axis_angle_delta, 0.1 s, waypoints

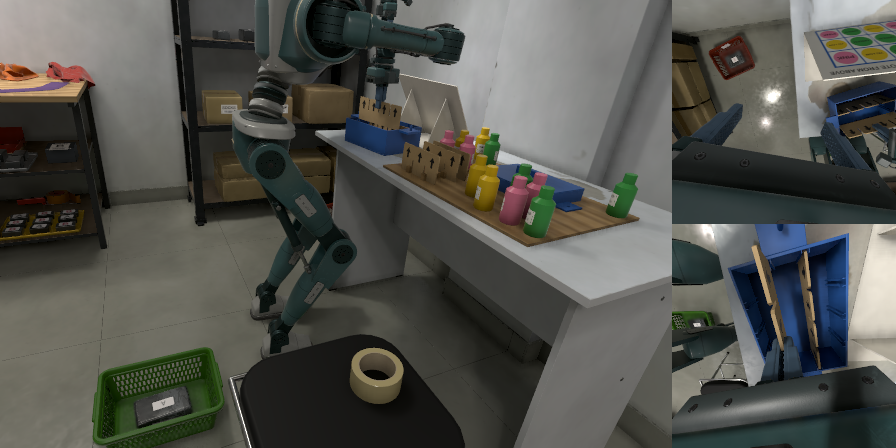R 329 25 896, 0 0 -100, 96 28 0, 3. L 482 351 1108, 1 0 -100, -26 -97 0, 110. Base. Camera -321 -1284 1119, 33 84 -43, 94 -34 7

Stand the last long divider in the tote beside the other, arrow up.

right position: 0.0 0.0 -2.9; rotation: 0.81 -0.06 -0.58 0.9; gripper: 0.0
left position: 0.0 0.0 0.0
base: 0.0 0.0 0.0
